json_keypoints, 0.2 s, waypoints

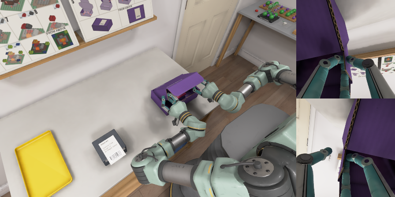R 527 -118 916, 99 7 -15, -2 97 26, 27, tips 0 -46 147, 9 5 146, -6 5 146. L 524 90 917, 99 -5 -15, 1 96 -26, 0, tips 0 9 146, 7 -3 145, -4 -6 145. Base. Camera 139 476 1624, 48 -35 -80, -56 -83 2
{"right": {"points": [408.2, -125.5, 934.8, 527.1, -140.1, 910.3, 525.9, -95.0, 922.4], "thumb": [0.0, -46.0, 146.7], "index": [8.8, 4.9, 146.4], "middle": [-6.2, 5.0, 146.0]}, "left": {"points": [405.8, 96.0, 935.6, 524.2, 99.9, 914.5, 524.1, 80.6, 919.8], "thumb": [0.0, 8.9, 145.9], "index": [6.6, -3.3, 145.4], "middle": [-3.6, -5.8, 145.5]}, "base": [0.0, 0.0, 0.000]}

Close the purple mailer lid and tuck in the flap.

{"right": {"points": [331.9, -133.0, 934.3, 450.8, -148.6, 909.4, 449.6, -101.4, 922.2], "thumb": [0.0, -48.1, 146.7], "index": [8.7, 5.0, 146.3], "middle": [-8.2, 5.0, 146.0]}, "left": {"points": [406.2, 96.1, 935.9, 524.7, 104.3, 913.4, 524.5, 76.2, 921.2], "thumb": [0.0, -7.6, 136.2], "index": [-13.2, 7.8, 130.6], "middle": [13.8, 8.3, 130.4]}, "base": [0.2, -0.6, 0.001]}
